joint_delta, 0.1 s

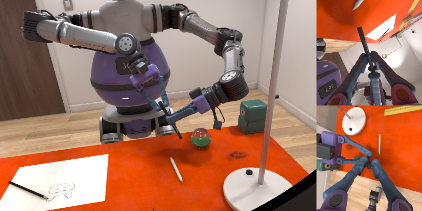R joints 98 6 -106 79 -103 48 -85, 593 92 177, 45 37 -81, -10 -88 -46, 11. L joints 72 29 -80 51 142 -73 71, 612 118 135, -11 -88 -46, 93 -25 26, 8. Torso joints 187. Camera 1262 24 498, -90 8 -43, 12 99 -8

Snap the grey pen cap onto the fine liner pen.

R502501501502502502499519 L499503502505501504501492
